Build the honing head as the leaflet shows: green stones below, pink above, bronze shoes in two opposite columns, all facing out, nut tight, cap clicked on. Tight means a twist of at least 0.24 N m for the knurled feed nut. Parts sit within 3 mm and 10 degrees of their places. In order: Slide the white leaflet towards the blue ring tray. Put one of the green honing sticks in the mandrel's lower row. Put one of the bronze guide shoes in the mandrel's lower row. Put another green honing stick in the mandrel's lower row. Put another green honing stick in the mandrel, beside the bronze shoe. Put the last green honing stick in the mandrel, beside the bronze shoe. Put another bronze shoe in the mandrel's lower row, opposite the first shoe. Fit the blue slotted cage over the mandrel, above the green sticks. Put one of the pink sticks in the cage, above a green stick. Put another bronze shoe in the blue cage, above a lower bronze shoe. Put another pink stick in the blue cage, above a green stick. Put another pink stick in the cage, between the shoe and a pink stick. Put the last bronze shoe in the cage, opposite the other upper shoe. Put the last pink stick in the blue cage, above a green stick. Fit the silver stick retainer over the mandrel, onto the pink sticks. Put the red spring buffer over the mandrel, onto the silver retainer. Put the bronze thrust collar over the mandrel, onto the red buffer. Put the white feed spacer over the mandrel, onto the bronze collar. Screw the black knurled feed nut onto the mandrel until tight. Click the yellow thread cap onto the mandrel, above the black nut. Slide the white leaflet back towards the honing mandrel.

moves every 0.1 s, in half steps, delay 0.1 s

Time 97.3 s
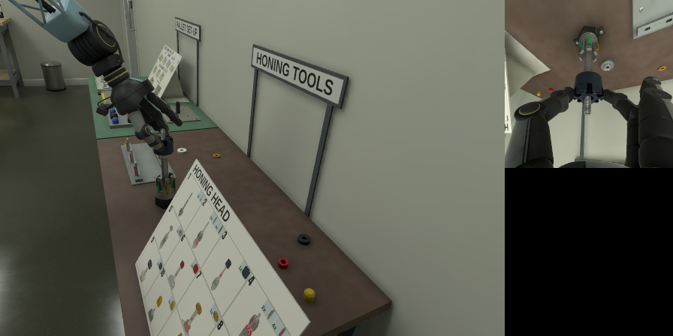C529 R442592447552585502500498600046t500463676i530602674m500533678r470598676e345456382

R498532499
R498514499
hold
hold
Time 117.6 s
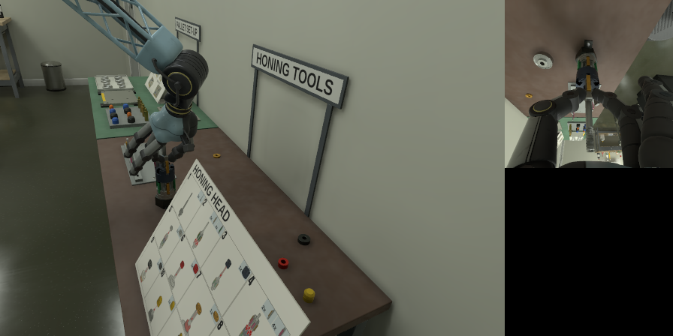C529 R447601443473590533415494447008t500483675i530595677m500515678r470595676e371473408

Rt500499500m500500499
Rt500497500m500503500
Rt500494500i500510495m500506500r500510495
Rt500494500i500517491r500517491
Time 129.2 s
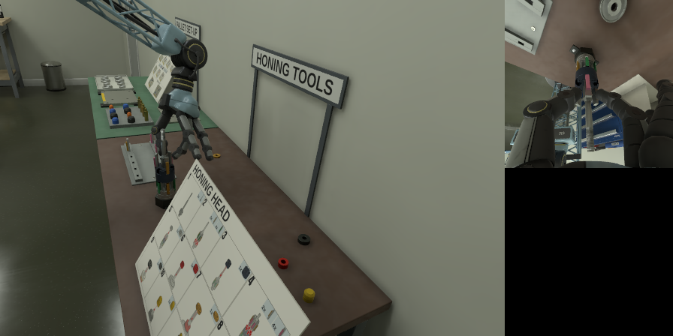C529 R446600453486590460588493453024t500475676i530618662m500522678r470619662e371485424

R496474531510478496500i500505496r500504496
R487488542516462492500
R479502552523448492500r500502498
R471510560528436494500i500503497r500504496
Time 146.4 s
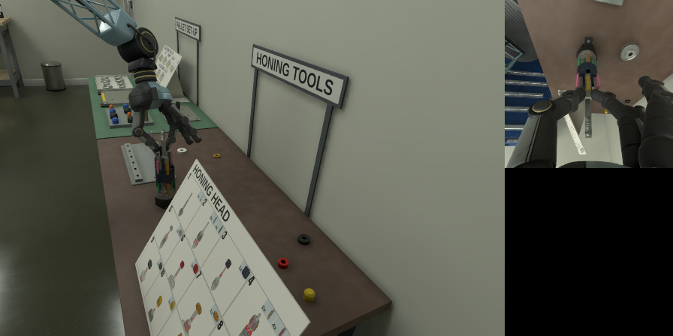C529 R440597452526590465585496553006t500483675i530595676m500512677r470601674e357469407

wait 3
R500502500t500508497m500487495r500499500
Rt500503499m500496498
R500504500t500499500m500501500r500501500
Rr500501500
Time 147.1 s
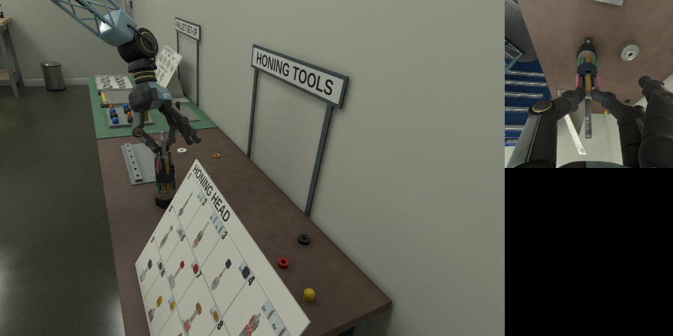C529 R440598452526590465585496553007t500483675i530595676m500513678r470599674e357469407

Rt500499500
Rt500499500m500500499
Rt500497500m500503500
Rt500494500i500510495m500508500r500508495
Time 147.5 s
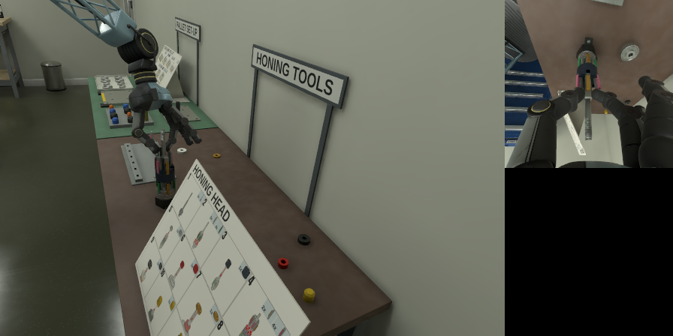C529 R440598452526590465585496553010t500481676i530595676m500514678r470601674e357469408

Rt500493500i500519489r500513492
Rt500496500i500520488m500507501r500514491
Rt500499500i500518487m500506501r500512491
Ri500511492m500505501
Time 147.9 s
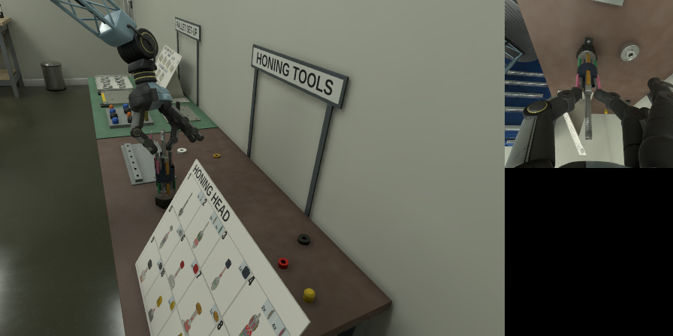C529 R440598452526590465585496553022t500475676i530611667m500520677r470612667e357469408

Ri500508494m500505501r500505496
hold
R500494500i500503498r500506495
R499482502m500501501r500505496
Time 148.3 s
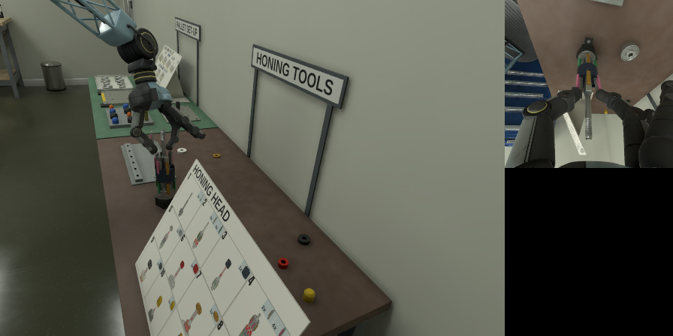C529 R440598453526590465585496553024t500475676i530622659m500522677r470616664e357469408

R494472515502496501500i500501499m500498500r500505496
R485472533504490502500m500497500r500505496
R475484555507480505500r500503497
R467502575508468507500
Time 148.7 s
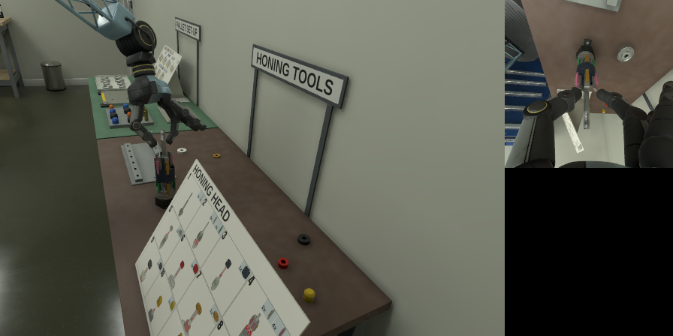C529 R438593456527591467583495556025t500475676i530624657m500523678r470623659e356468405

R462518593510456508500
R457530606511448511500
R455534611511446511500
R457538612509444510500
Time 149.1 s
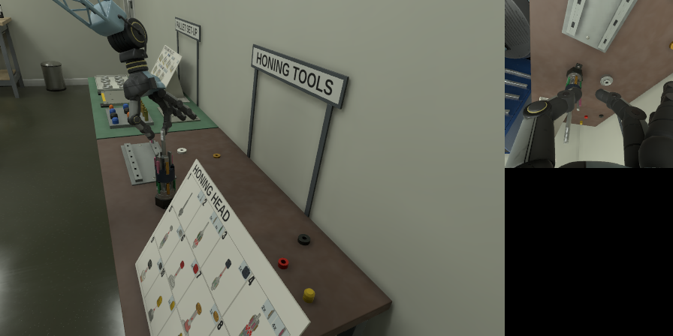C529 R430596476529594482562496578024t500475676i530625657m500522678r470624657e356469408

R457540612506444507500
R458538614504444502500
R457538612503444497500
R456538607502446494500
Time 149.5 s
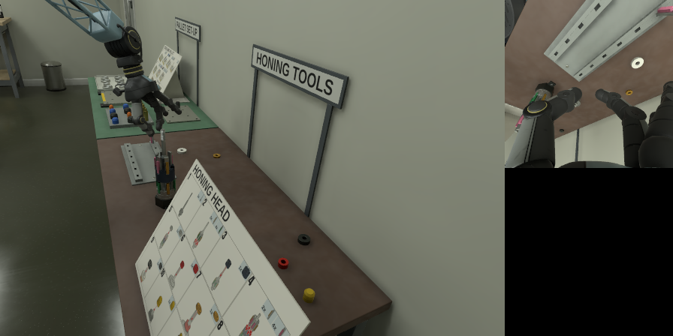C529 R422603497528596495531496595024t500475676i530625657m500522678r470624657e358475416

R458536602502448490500
R460534598503450488500
R464532589505454487500
R468532580507458488500
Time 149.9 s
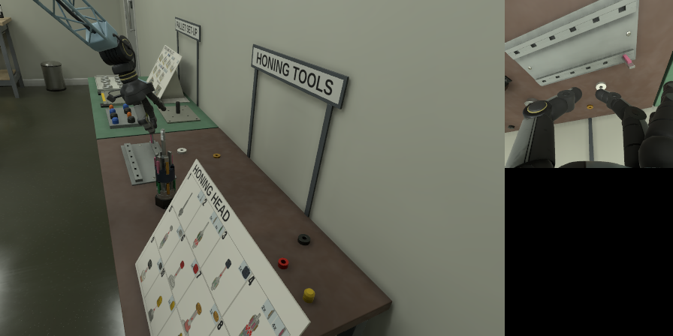C529 R412612523533594509486496599024t500475676i530625657m500522678r470624657e358483426

R471530570507464488500
R475530561506468490500
R481526546506476491500
R491522529504486495500
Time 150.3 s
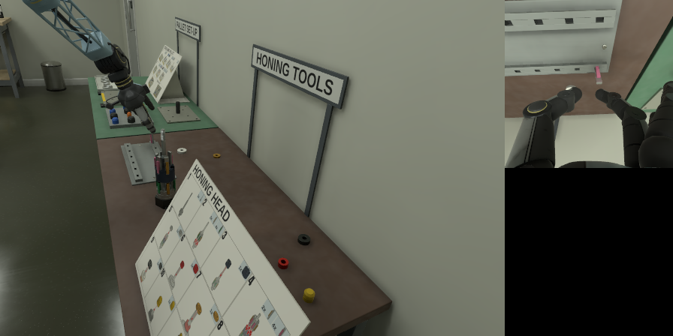C529 R405619539536591521459495591024t500475676i530625657m500522678r470624657e355489433

R495514513503492497500
hold
hold
hold
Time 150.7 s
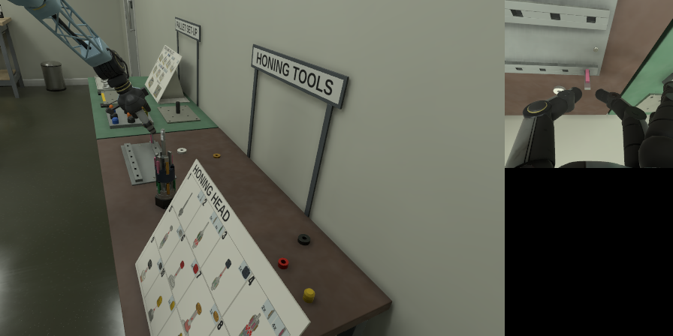C529 R404622543537589526453494588024t500475676i530625657m500522678r470624657e354491436

hold
R503508499
R503516497t500501500m500498500
R503520499t500504500m500495500
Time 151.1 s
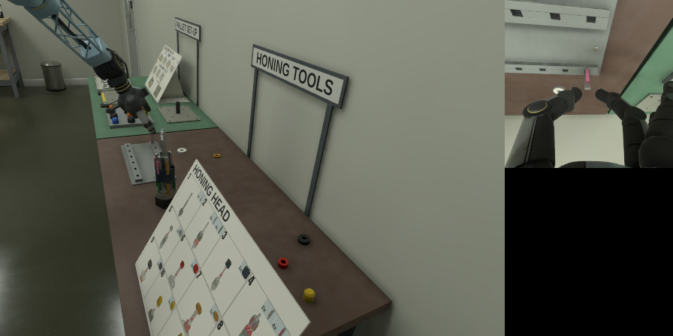C529 R404622543537589526453494588024t500475676i530625657m500522678r470624657e354491436

R501516498m500495500
R501512498t500504500m500495500
R500508500t500504500m500495500
Rt500504500m500495500
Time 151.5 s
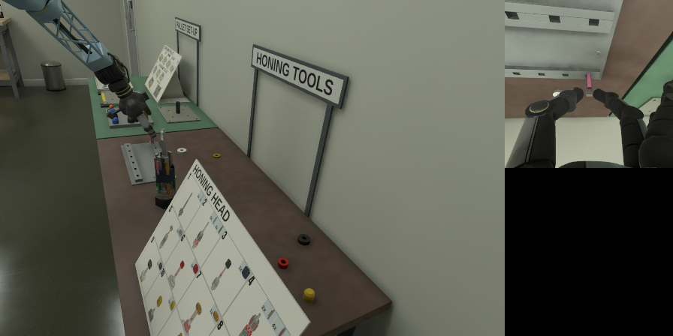C529 R404626543537589526453494588015t500479676i530625657m500517678r470624657e354493437

Rt500504500m500495500
Rt500501501m500499500
Rt500503499i500498502m500493497r500499501
Rt500507497i500493506m500487494r500493506
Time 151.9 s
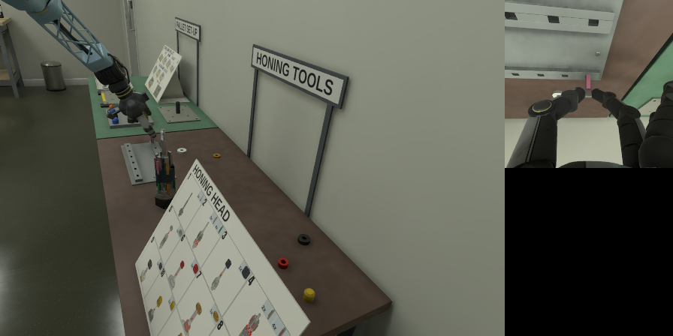C529 R404627543537589526453494588010t500481676i530625657m500514679r470624657e354493437

R500490500t500511495m500482492
R501476498i500492506r500492506
R501464498500502500500t500511496i500492506r500492506
R502462494499508502500i500492506m500483493r500492506
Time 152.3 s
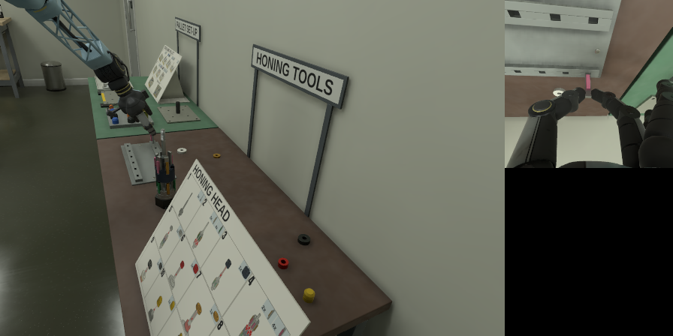C529 R404623543537589526453494588006t500483675i530617664m500512678r470616664e354492436

R511466485498520506500i500492505r500492505
R525470471497536507500i500492505r500492505
R540474456497556514500i500492505r500492505
R546474445497570518500i500492505r500492505
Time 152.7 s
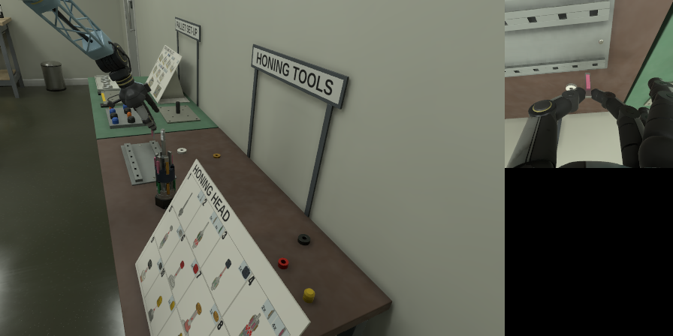C529 R408616538537591517472493596006t500483675i530607670m500512678r470607670e354489434

R555476438499578519500i500492505r500492505
R560478434501582518500
R558478431504584517500
R557478428505586515500
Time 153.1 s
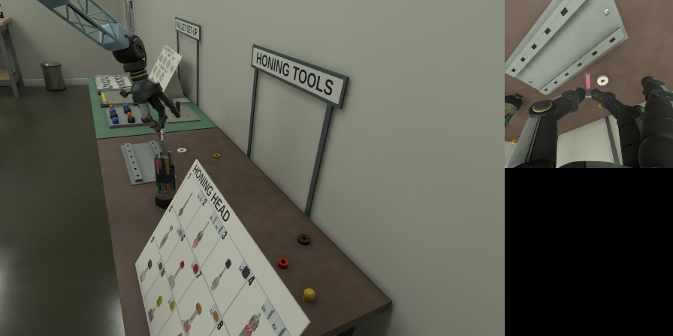C529 R419611524529596498531493595006t500483675i530599675m500512678r470599675e359489433

R557478428505586513500i500500499r500500499
R557478428508586512500
R557478424508586507500r500499500
R555478423507584505500i500497501r500497501
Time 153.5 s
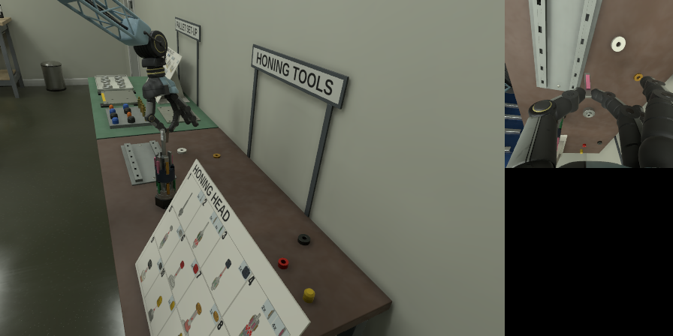C529 R431607508515598489583493556006t500483675i530598675m500512678r470598675e364488429

R551478423504584502500
R547476422500586500500
R543476422496586500500e516494487
R539476421493584501500
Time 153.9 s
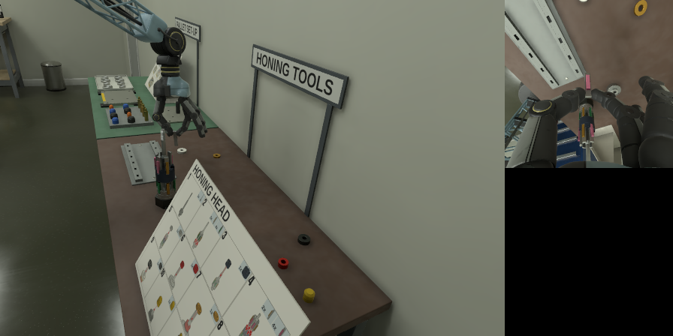C529 R441602491505599485600494493006t500483675i530595676m500512678r470595676e367485425

R536478417491584505500
R530478415489584506500
R526480415487582510500
R522482414486582514500
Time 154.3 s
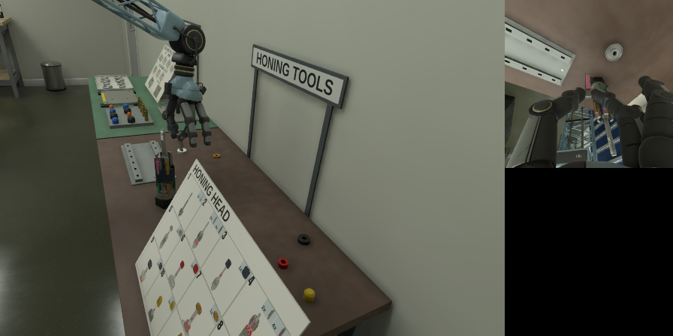C529 R448597473490597479576494435006t500483675i530595676m500512678r470595676e371484422

R518484412489580517500
R513486415491576518500
R505492424493568517500
R500500437496556516500
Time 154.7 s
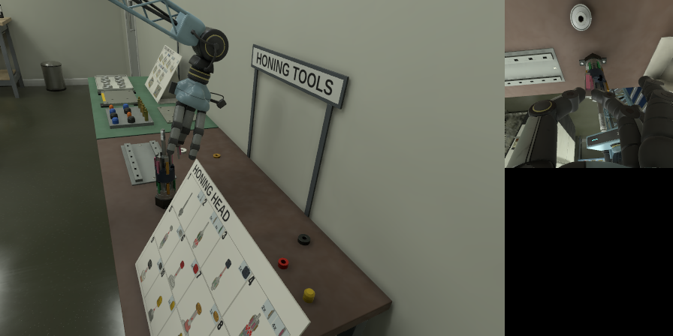C529 R451593455467593485527494404006t500483675i530595676m500512678r470595676e378484418

R498508458497536512500
R495510476499518508500
R495508491500508504500
hold
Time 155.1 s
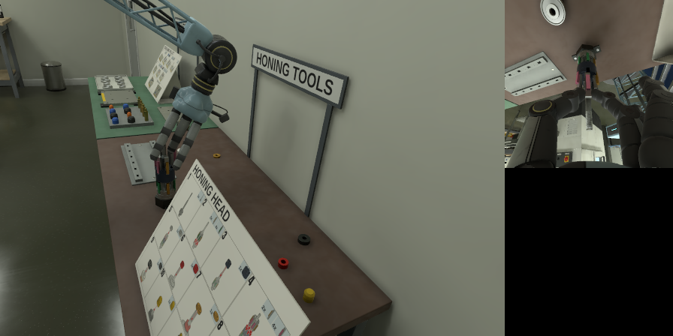C529 R450594448457590493503494400006t500483675i530595676m500512678r470595676e382483415

hold
R500500500
hold
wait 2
R500500500496500498500
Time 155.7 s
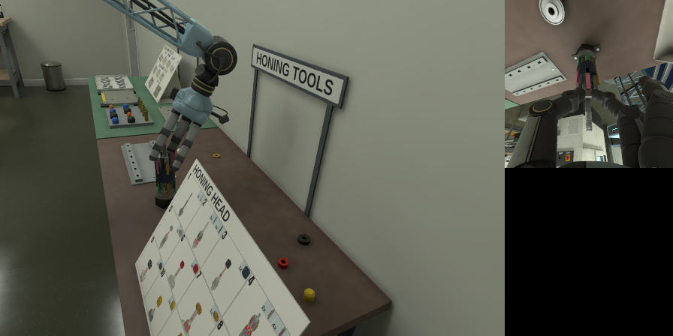C529 R450595448457590494503495400006t500483675i530595676m500512678r470595676e382483414

R498502499495500496500
R494506500
R489510500
R494510500
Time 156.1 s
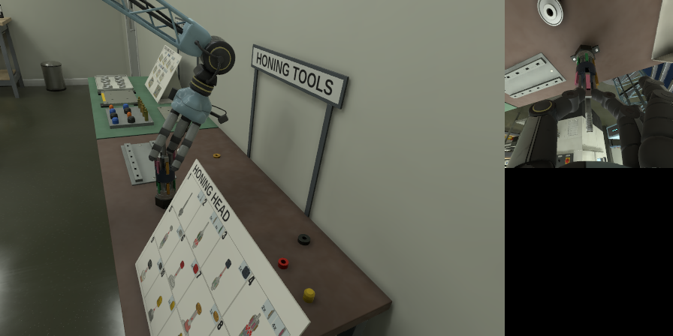C529 R450595448459591492503492400006t500483675i530595676m500512678r470595676e381483415

R500506500
hold
hold
hold
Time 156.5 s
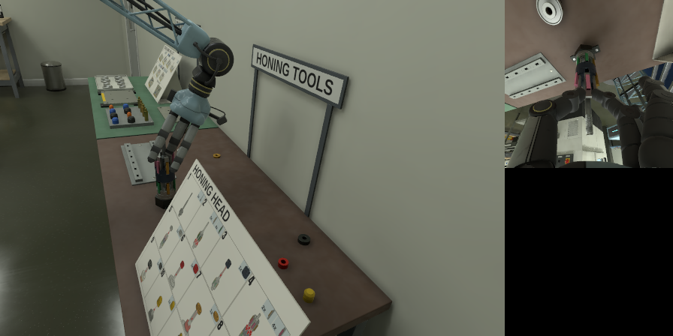C529 R449596447459591492503493400006t500483675i530595676m500513678r470595676e381483415

hold
R500504500
hold
hold
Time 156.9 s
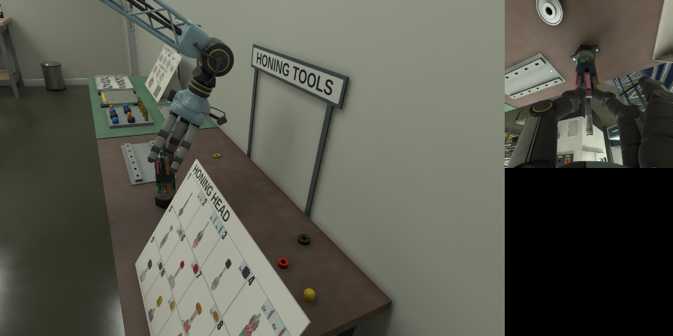C529 R449596447459591492503493400006t500483675i530595676m500513678r470595676e381483415

hold
Rt500507497m500486494
R500506500t500502499m500495498
R500508500t500499500m500501500
R498508499
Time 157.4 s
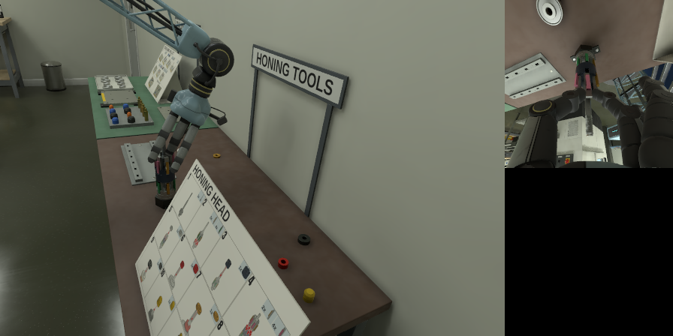C529 R449596447459591492503493400007t500484675i530595676m500514678r470595676e381483415

Rt500498501
Rt500497501m500499500
Rt500495501m500502500
Rt500490501i500510495m500507499r500510495
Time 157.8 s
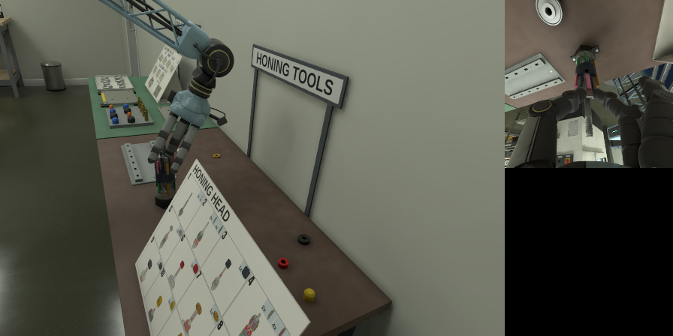C529 R449597447459591492503493400009t500484674i530595676m500516679r470595676e381483415

Rt500488502i500519489m500508499r500519489
Rt500486502i500520488r500520488
Rt500486503i500519487m500502500r500519487
Rt500486503i500513491m500499500r500513491
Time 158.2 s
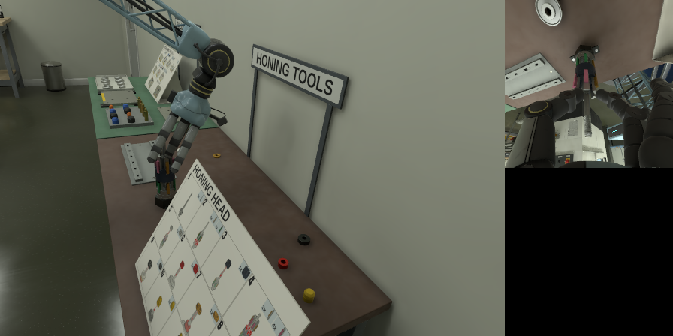C529 R449597447459591492503493400022t500478674i530613666m500523678r470613666e381483415

Rt500487503i500508494r500508494
Rt500488503i500504497r500504497
hold
Rt500502500i500501499r500501499
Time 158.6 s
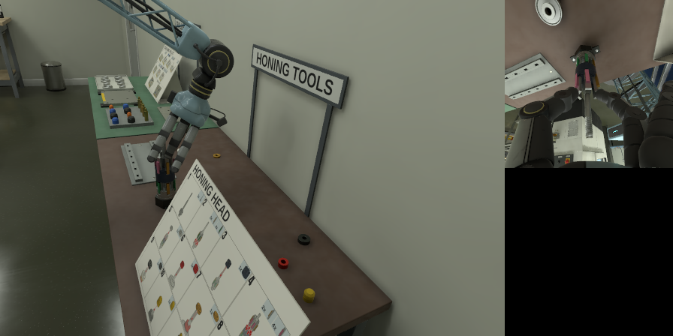C529 R449597447459591492503493400030t500469676i530624658m500522678r470623658e381483415

Rt500508499
R502496501t500509499
R502486501i500502498
R508476501t500498500m500505500
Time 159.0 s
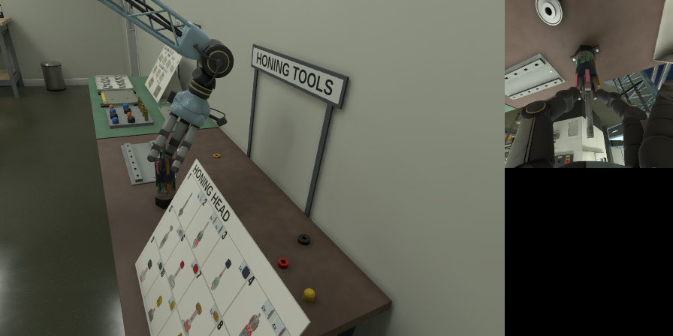C529 R449597448459591492503492400026t500473676i530623659m500522678r470624657e381483415

R517474505499500497500t500493500m500509500
R526486511500498494500t500490500m500512500
R530512521503494488500t500488500m500512500
R534538529503494482500t500488500m500512500
